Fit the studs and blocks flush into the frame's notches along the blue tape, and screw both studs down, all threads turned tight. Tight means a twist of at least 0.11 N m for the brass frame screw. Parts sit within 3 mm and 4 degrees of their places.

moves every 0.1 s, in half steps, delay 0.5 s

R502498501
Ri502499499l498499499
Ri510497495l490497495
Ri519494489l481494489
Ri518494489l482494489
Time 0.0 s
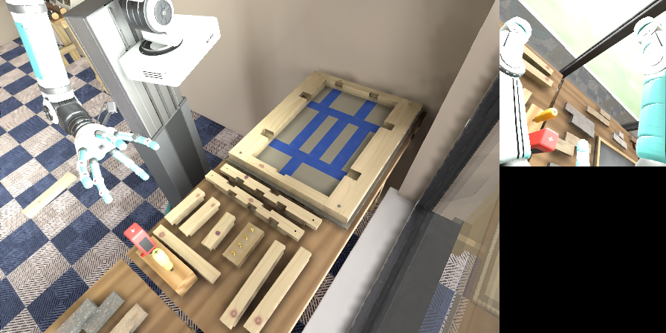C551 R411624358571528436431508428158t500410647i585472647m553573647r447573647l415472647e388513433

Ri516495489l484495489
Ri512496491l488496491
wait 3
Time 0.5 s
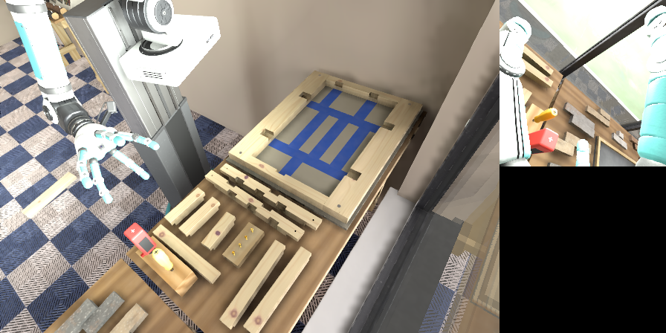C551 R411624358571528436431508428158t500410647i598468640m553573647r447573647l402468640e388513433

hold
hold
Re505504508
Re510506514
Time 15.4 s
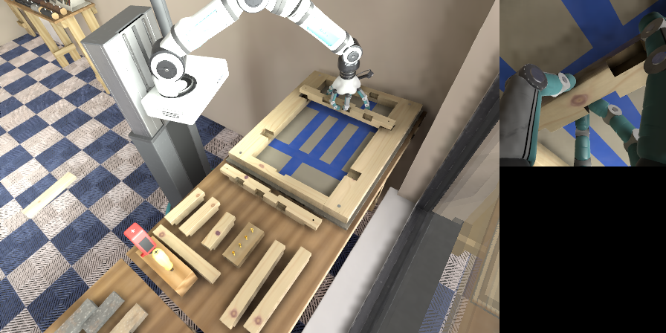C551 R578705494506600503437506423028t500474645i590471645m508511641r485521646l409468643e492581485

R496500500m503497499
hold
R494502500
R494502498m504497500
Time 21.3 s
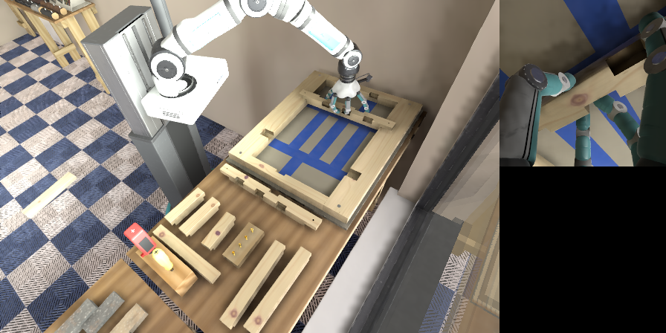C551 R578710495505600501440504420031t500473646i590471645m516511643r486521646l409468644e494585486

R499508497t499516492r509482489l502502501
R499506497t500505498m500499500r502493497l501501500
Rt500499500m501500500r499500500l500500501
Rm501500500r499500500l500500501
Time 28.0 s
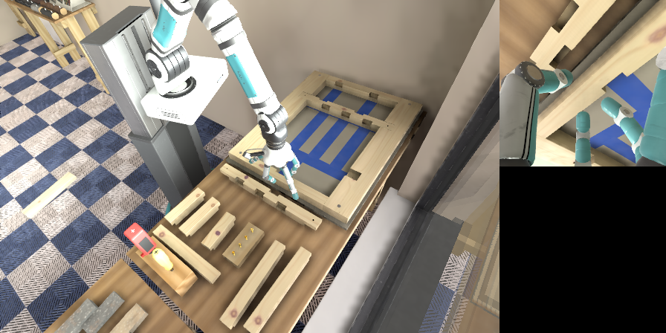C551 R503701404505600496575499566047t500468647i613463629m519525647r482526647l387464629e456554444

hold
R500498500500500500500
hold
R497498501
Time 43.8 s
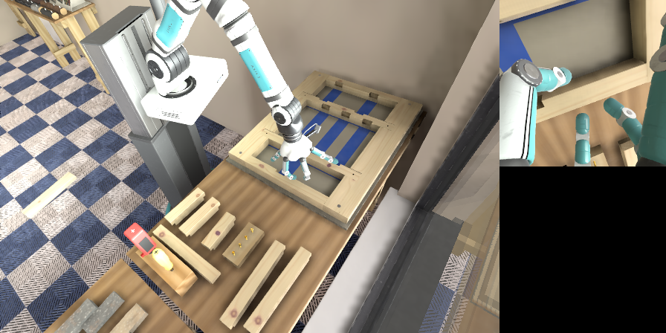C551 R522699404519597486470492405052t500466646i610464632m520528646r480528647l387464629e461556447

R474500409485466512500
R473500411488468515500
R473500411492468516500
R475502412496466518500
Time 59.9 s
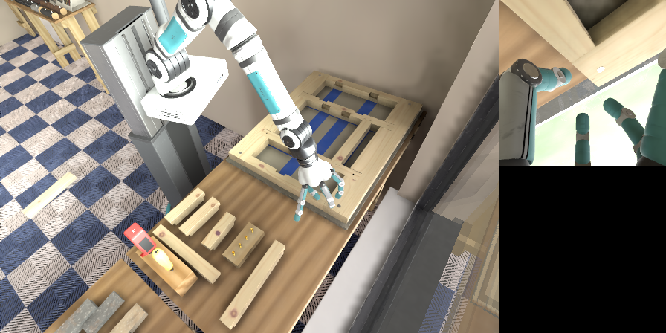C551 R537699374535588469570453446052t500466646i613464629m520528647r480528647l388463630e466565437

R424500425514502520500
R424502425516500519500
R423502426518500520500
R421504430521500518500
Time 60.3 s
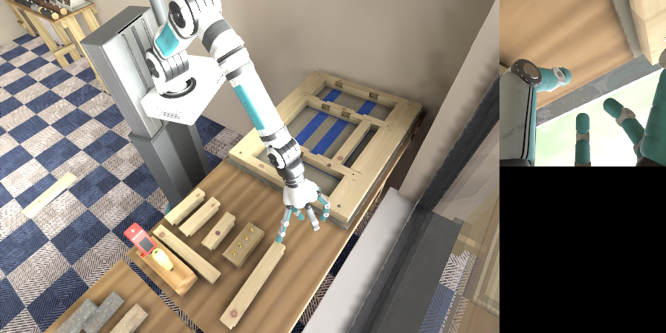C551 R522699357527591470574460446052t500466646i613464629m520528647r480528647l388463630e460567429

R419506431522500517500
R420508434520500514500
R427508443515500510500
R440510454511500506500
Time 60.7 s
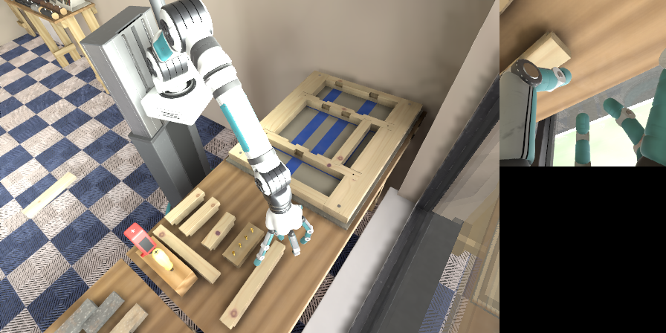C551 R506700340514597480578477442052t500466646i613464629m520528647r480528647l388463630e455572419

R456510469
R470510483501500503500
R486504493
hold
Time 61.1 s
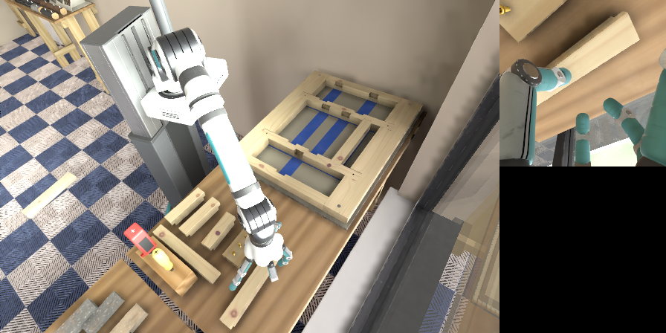C551 R488702326502600496580496440052t500466646i613464629m520528647r480528647l388463630e450583408

hold
R499498504
R499500504
R499510504
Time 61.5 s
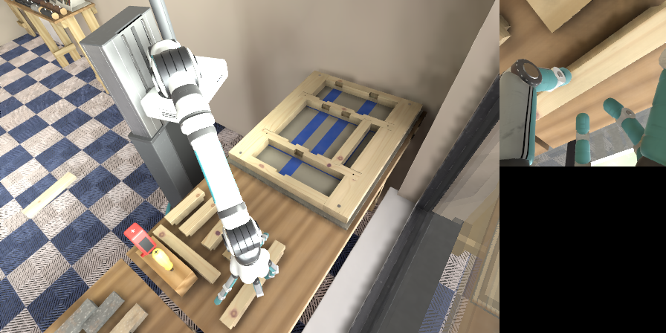C551 R480704320500600500580500440052t500466646i613464629m520528647r480528647l388463630e446591402

R500520504
R501532503
R499538502t500501500m499498500r501498500l499500499
R499534502t500504500m497495500r503496500
R499526502r503496500
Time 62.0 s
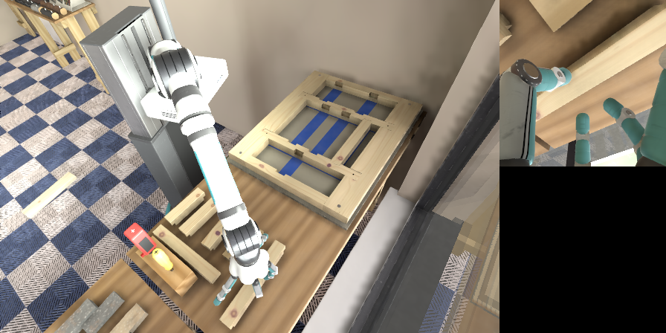C551 R479705319500600500580500440052t500466646i613464629m520528647r480528647l388463630e446591402

R499512502t500504501m497495500r503496500
Rt500504501m496495500r503496500
Rt500505500m496495500r503496500
R499498504t500502499m499498499r501499499
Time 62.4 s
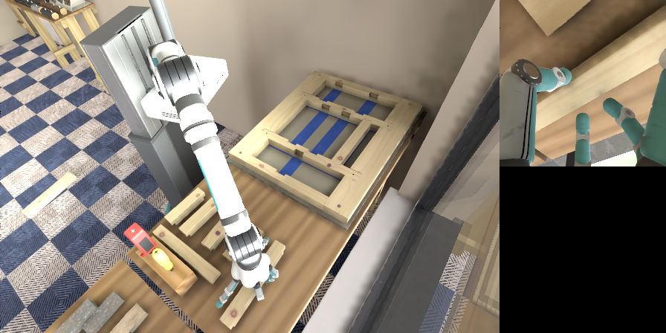C551 R480712320500600500580500440051t500466646i613464629m520527647r480527647l389464631e447596400

Rt500510495i497500503m495492495r505492496l499500499
Rt500519490i494501505m491486491r509486492l502501502
Rt500524486m488482488r512482489l505502504
Rt500523487i494502505m489482489l507502505
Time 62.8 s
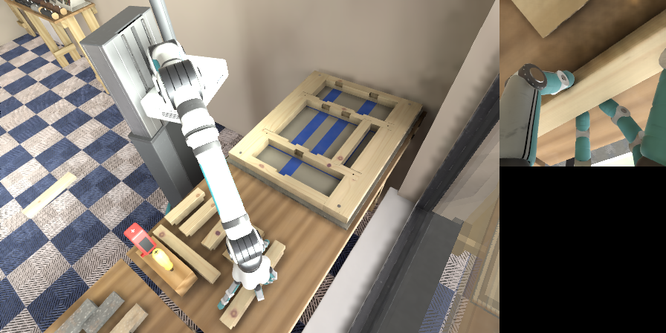C551 R480715319500600500580500440040t500471647i613464629m516522648r483523647l389464631e447598400

Ri494502505m490482490l507502505
Ri494502505r509483491l506502504
Ri494502504m492482491r508483491l506502504
Ri494502504l507502504
R500494504i495502503m492481490r507482491l507502504
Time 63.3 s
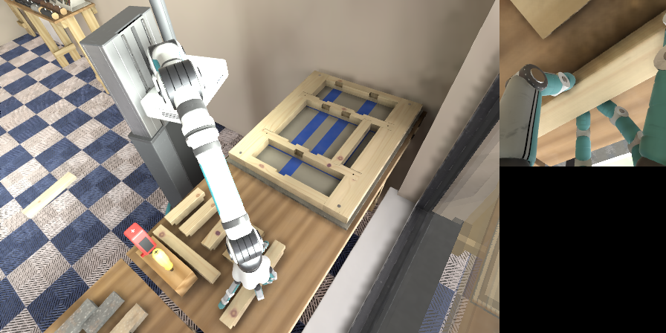C551 R480715320500600500580500440036t500473646i609464632m514521646r485521646l391465633e447598400

Ri494502504l507502504
Ri495502503l506502503
hold
hold
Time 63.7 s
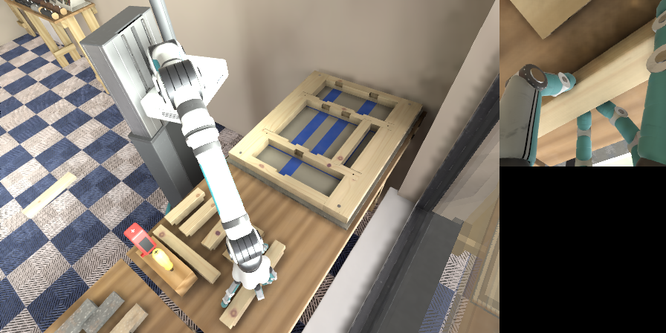C551 R480715320500600500580500440035t500473646i602467638m513521646r487521646l400468639e447598400

R499484504i498501501m493481490r506482491l502501501
R499468504
R499442502
R504424508i498501501m494480490r506481491
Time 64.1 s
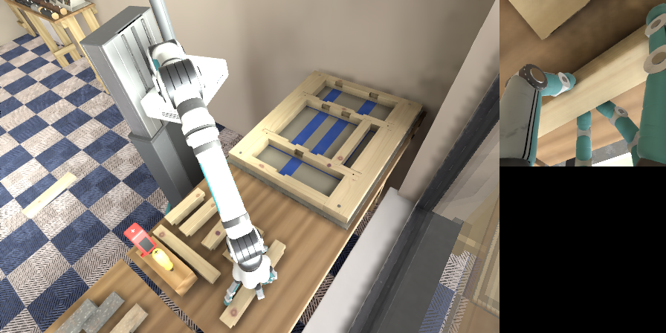C551 R480715320500600500580500440035t500473646i595469643m513521646r487521646l408470644e447598400

R518428539
R532446574
R543466597
R545478602
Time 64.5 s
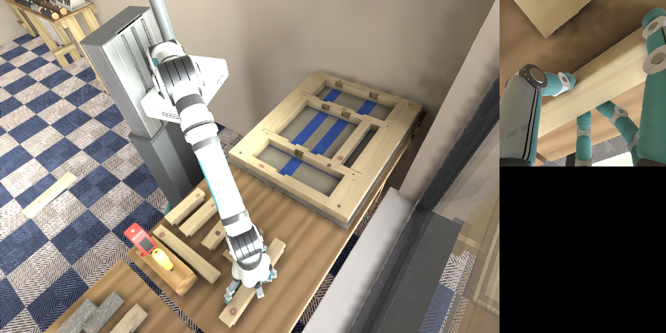C551 R480711320500600500580500440035t500473646i593470644m513521646r487521646l410471645e447596401

R547486603500502500500i498501501m495480490r505481491
R547486603
R547488603
R545490602503502499500
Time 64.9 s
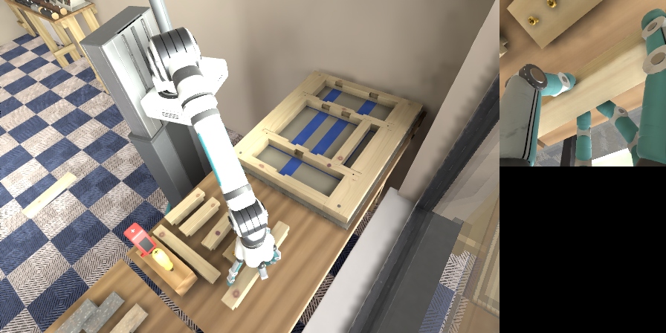C551 R485698330500600499580500440035t500473646i592470644m514521646r487521646l410470645e447582407

R545492602i498501501r504480491
R547492603
R547492603m496479491
R547494603500502500500
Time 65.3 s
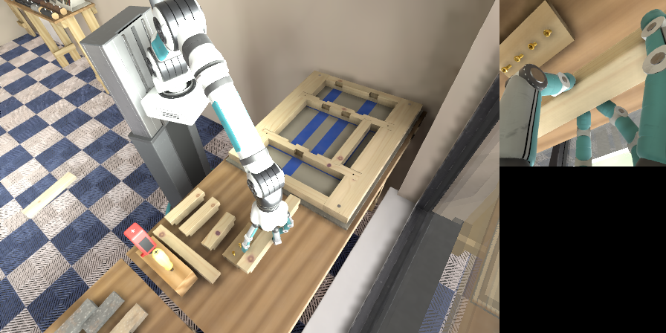C551 R495695352500600499580500439035t500473646i591470644m514521646r487521646l410470645e452570419

R545496602
R546496600
R546496600m497480490r503481491
R546496600503502499500
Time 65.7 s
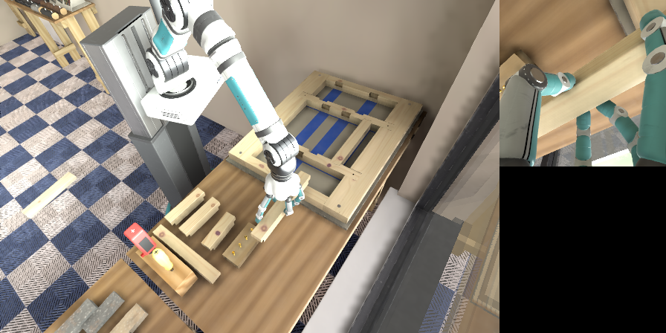C551 R506694374500600499579500439035t500473646i591470644m514521646r486521646l410470645e456563429

R545498602
R546496600
R542498593500502500500
R536498580r502481491
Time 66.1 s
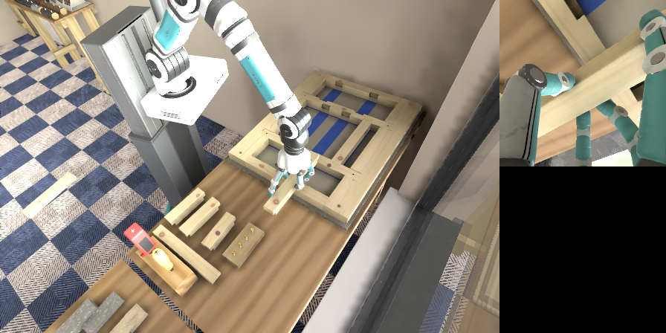C551 R515694393500600499578500438035t500473646i591469645m514520646r486520646l410470645e460559440

R524498556
R513496533
R505496515m498480490r501481491
hold
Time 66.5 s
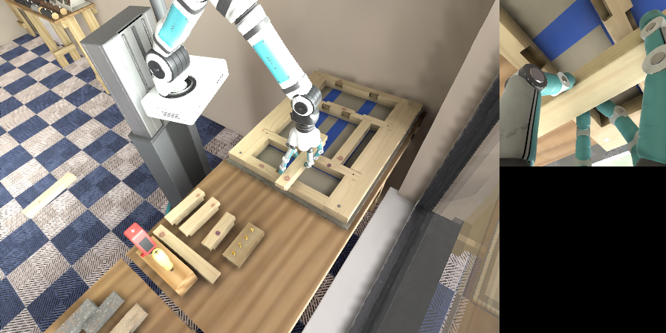C551 R527694418500600499578500437035t500473646i591469645m514520646r486520646l410470645e465557450

hold
Rt500524487m499480491
hold
hold
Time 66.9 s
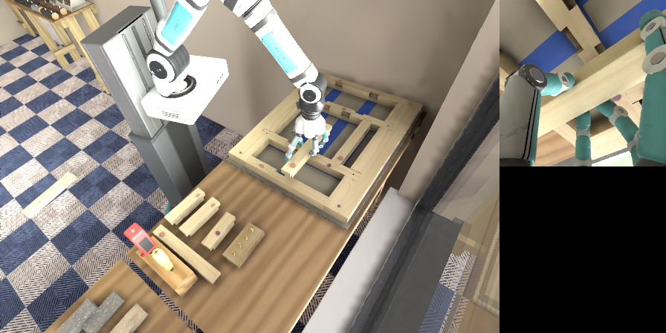C551 R532694429500600499577500436035t500472646i591469645m514520646r486520646l410470645e467557456

R496500499
R495500496
hold
Rm500480491r500481492
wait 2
B501503500
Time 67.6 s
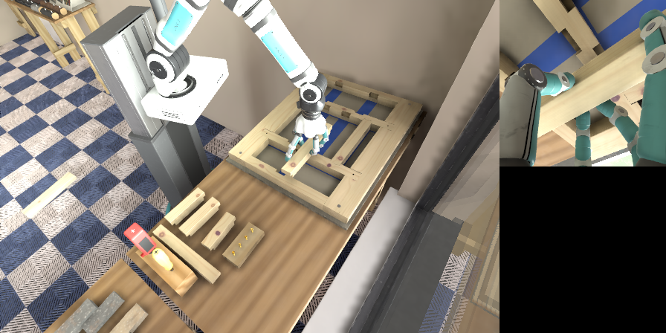C551 R532694429500600499577500436035t500472646i591469644m514520646r486520646l410470645e468557456

B504512500
B508526500
B512540500
Rm501479491r499481492 B515551500
B516556500
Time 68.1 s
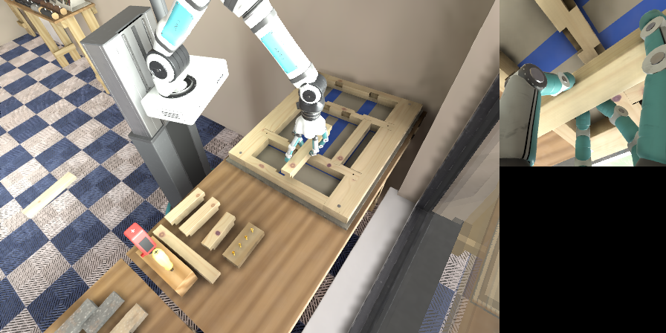C551 R532694429500600499577500436035t500472646i591469644m514520646r486520646l410470645e468557456

B516556500
B515552500
B513544500
B510532500
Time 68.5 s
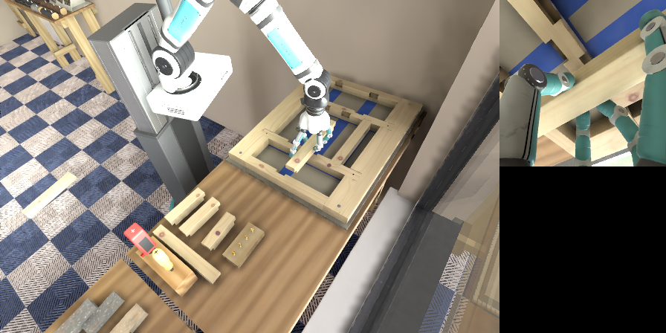C551 R536694434500600500577500436035t500472646i591469644m514520646r486520646l410470645e474557464

B506518500
Rm501480492r498481492
hold
hold
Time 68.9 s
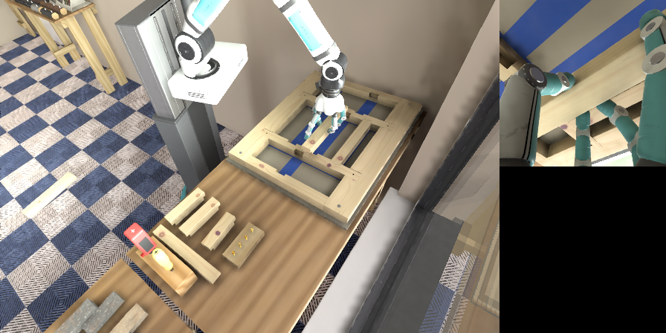C551 R554694456500600499577500436035t500472646i591469644m514520646r486520646l410470645e489557483

hold
hold
hold
hold
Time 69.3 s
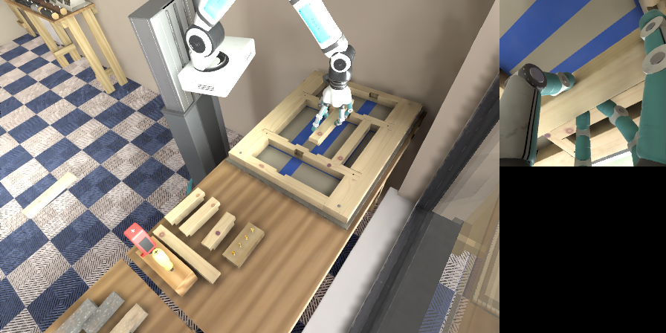C551 R560694464500600499577500436035t500472646i590469644m514520646r486520646l410470645e495557491

Rm502479492r497481493
hold
R498498499
R498502499
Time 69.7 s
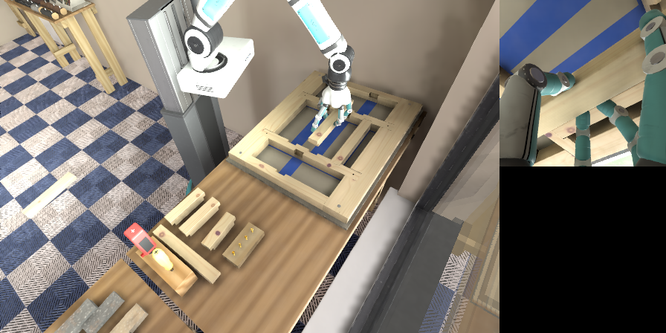C551 R560694463500600499577500436035t500472646i590469644m514520646r486520646l410470645e495557490

R496512500
R496522500
R498526499
R498520499
hold
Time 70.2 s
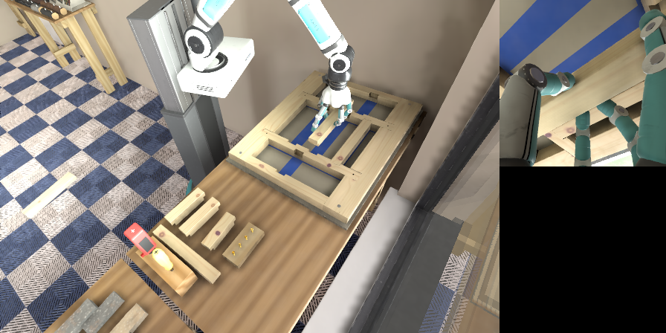C551 R560694463500600499577500436035t500472646i590469645m515520646r485520646l410470645e495557491

R496500499501500498500
hold
Rm503479492r496480493
R498500499
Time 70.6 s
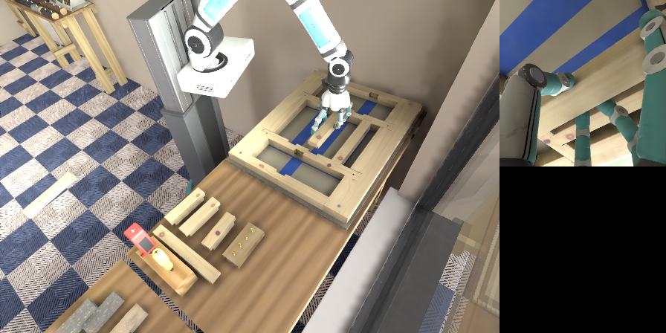C551 R559698464500600499577500436035t500472646i590469645m515520646r485520646l410470645e498559490

R499506497
R500508496
R499508497
R498508499
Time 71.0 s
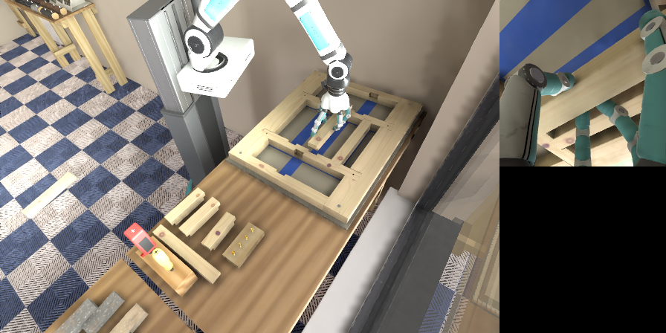C551 R559700463500600500577500436035t500472646i590469645m515520646r485520646l410470645e498560489

R498510499
R498514499
R498518499
R498516499
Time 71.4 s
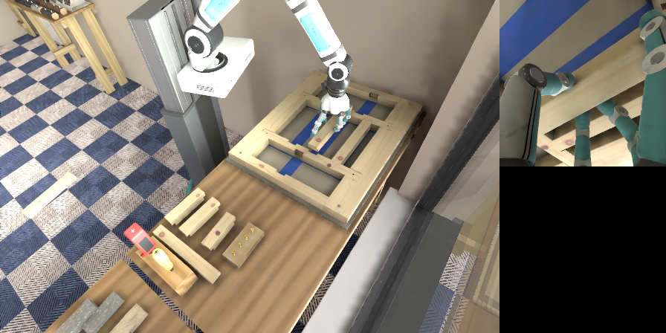C551 R560702463500600500577500436035t500472646i590469645m515520646r485520646l410470645e499561489

R498510499
R500504500
R497500501
R497500501
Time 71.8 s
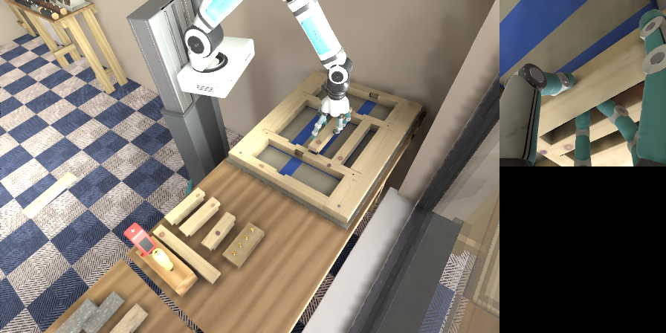C551 R560705463500600500577500436035t500472646i590469645m515520646r485520646l410470645e501562488

R496500500
hold
R494498498
R497498497
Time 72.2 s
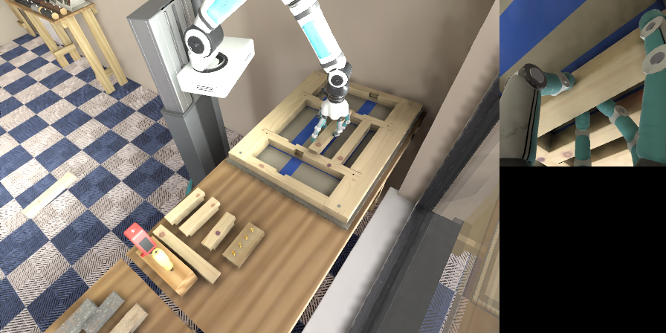C551 R560708463500600500577500436035t500472646i590469645m515520646r485520646l410470645e502564487

R499498497502500501500
R501500498
R500500500m504479492r495480492
R499500502
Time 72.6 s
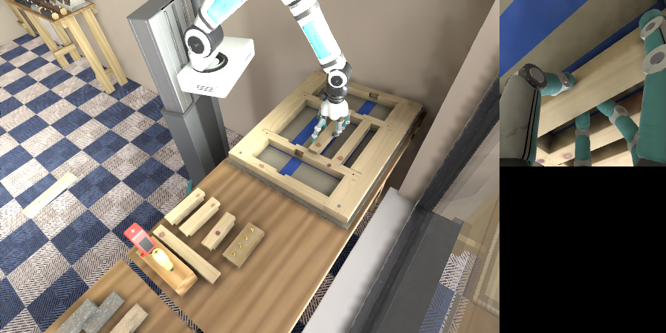C551 R560708463500600500577500436035t500472646i590469645m515520646r485520646l410470645e502564487

R497502501
R496506499
R496510499
R498512499
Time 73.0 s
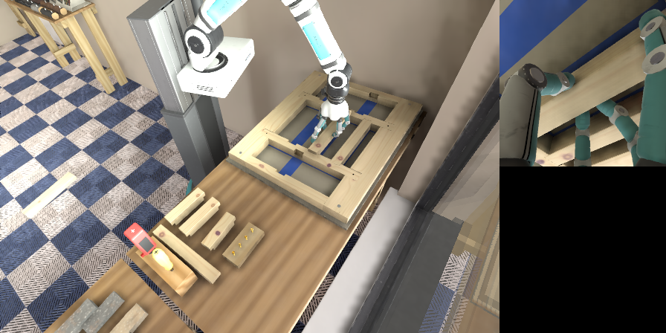C551 R560708463500600501577500437035t500472646i590469645m515520646r485520646l410470645e503565487

R498510499
R498508499t500514494m502488496r497489496l500501500
Rt500501500i500501500m500499500r500499500l500501500
Rt500499500i501500500m501500500r500501500l500501500
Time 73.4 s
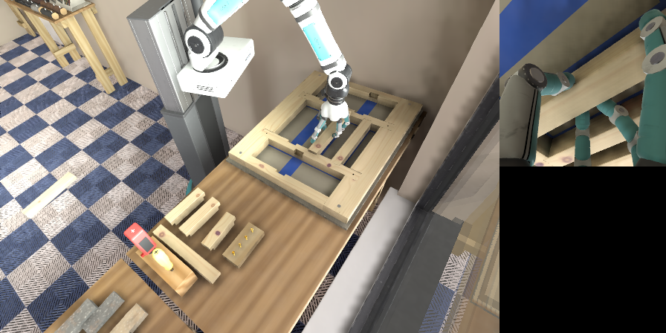C551 R560710463500600501577500437035t500472646i590469645m515520646r485520646l410470645e503565487

Ri501500500m501500500r499500500l500501500
Ri499500500m502500500r498500500l500501500
Rt500500499i499500500m502500500r498500500l500500501
Rt500497500i499501500m503502500r497502500
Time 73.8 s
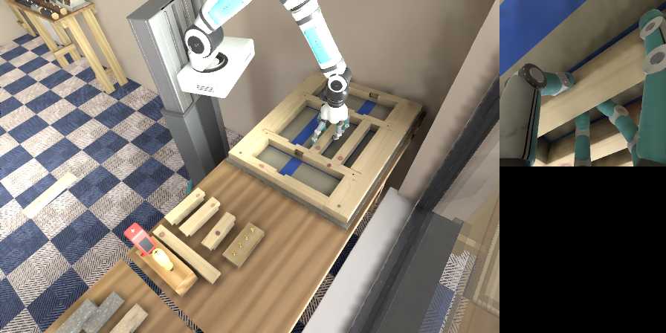C551 R560712463500600501577500437035t500472646i590469645m515520646r485520646l410470645e505567486

Rt500497500r497502500l501500500
Rm503502500
Rt500501500m501501500
Rr500500499
Rm499500500r501500500l499500500
Rt500501500
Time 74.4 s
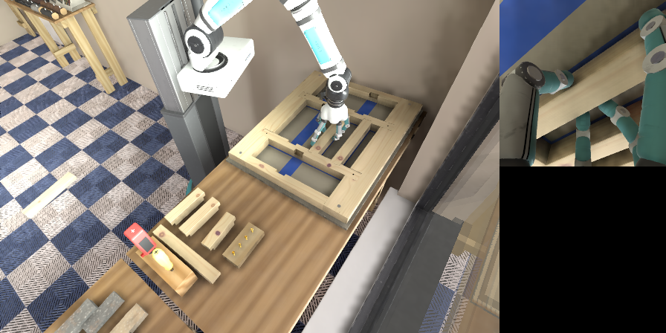C551 R560713463500600501577500436040t500470646i590468644m516522647r484522646l409470645e505567486

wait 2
R498488499
R496474499
R493456491t500497500i509498495m503503500r497503500l491498495
R485446477499500497500i516496491m503504500l485496491
R468456450498500495500t500497500i516496490l484496490
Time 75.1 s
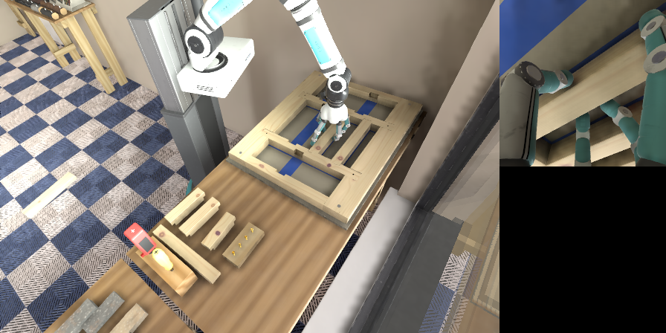C551 R560713463500600501577500437044t500469646i590469644m518524647r483524646l410470645e505567486

R451474424495498492500i513497491r499502500l486496490
R444486411490498486500i505499495l491497493
R439488411487500484500l494498495
R436492414484500486500i504499497
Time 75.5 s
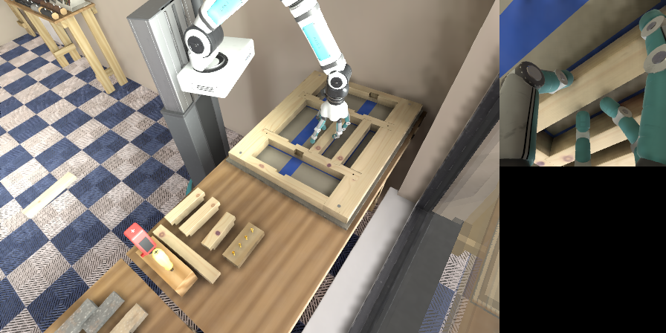C551 R559708462500600500577500436045t500469646i592469644m518524647r482525646l409469644e502564487

R435492416484498486500i503499497
R433494415483498487500l499500499
R431496417482500491500i504499497
R429498420483500494500
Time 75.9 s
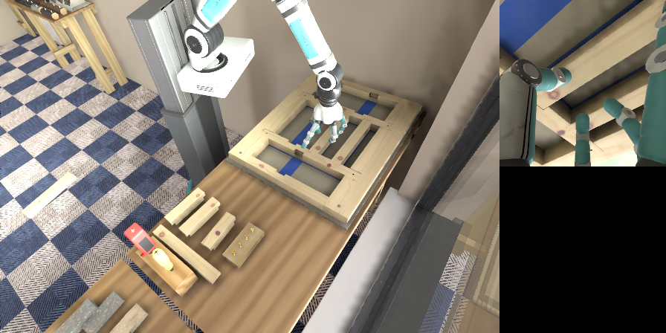C551 R551701448507600496578492437052t500466646i607465634m521528647r480527646l390464632e493558483

R429496422484500496500i503499497
R426496423487500500500i504499496
R423498426489500502500l498499498
R421500426492500505500i507497493
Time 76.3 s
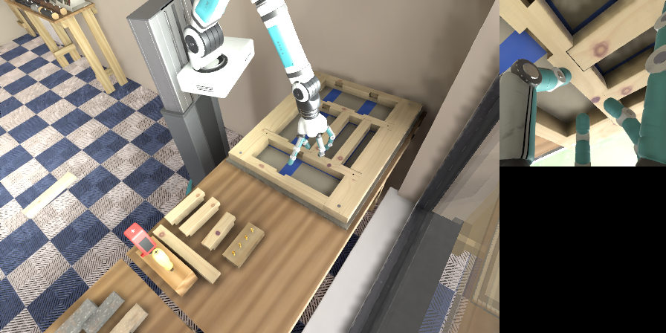C551 R537700429518597485576477440052t500466646i607465635m521528647r480528646l388463630e483555477

R420500428495500509500
R417500431498502510500
R416500433500502511500i504499496
R416500434505500510500i504499496
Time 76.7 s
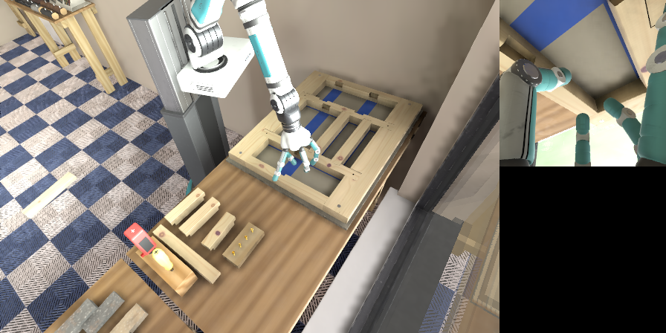C551 R524699414521595476576469443052t500466646i608465634m521528647r480528646l389464631e476554471

R413500436508500512500
R412502439513500511500
R411502441515500512500i503499497
R410502443517498511500
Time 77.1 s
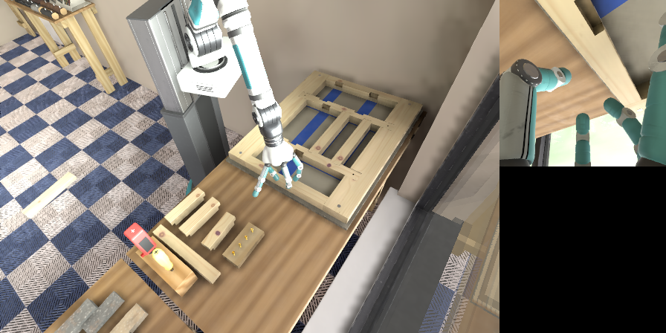C551 R505699396516595472577470444052t500466646i610464631m521528647r480528646l387463629e469555464

R410504445518498509500
R409506447519500507500
R409508451519500507500
R417508459515500506500
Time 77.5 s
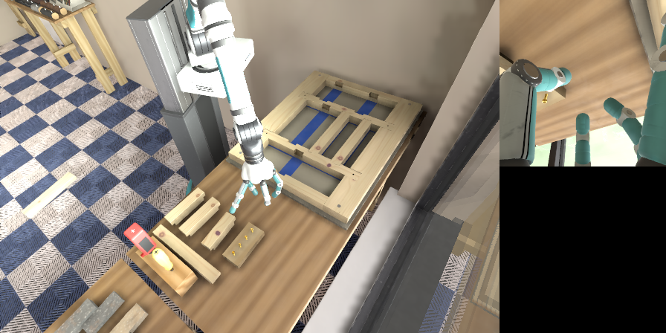C551 R487700382509597478580480443052t500466646i611464631m521528647r480528646l387463629e461559456

R431510468509500503500
R450510479
R468510488500500500500
R485504494
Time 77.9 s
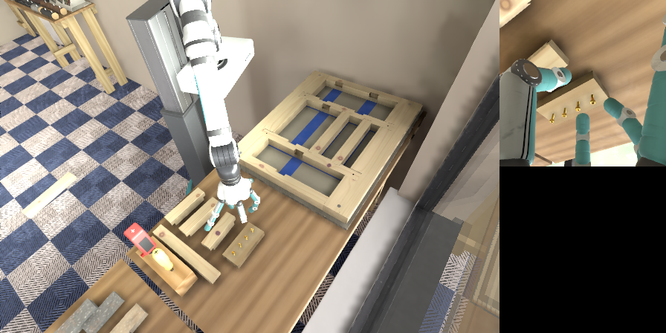C551 R467701370503600492581493442052t500466646i612464630m521528647r480528646l387463629e454567447

hold
hold
hold
hold
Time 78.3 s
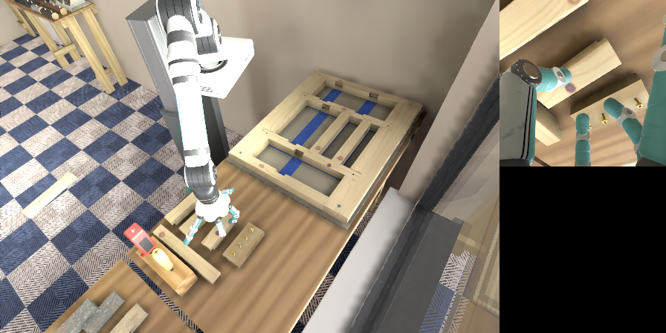C551 R453704363500600500581500442052t500466646i612464630m521528647r480528646l387463629e447574440

hold
R502498505
hold
hold
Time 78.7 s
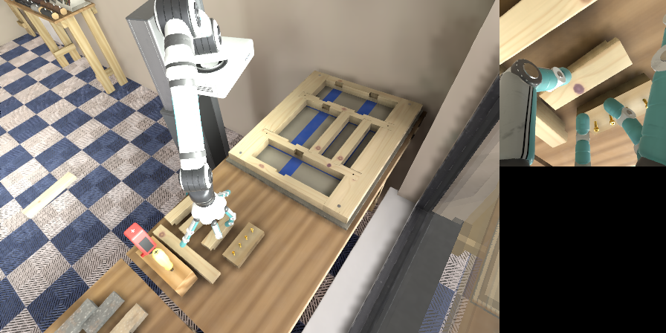C551 R450705362500600500581500442052t500466646i612464630m521528647r480528646l387463629e446575439

hold
R499510502
R499522502
R499532502
R499536502t500501500i501500499m498498500r501499500
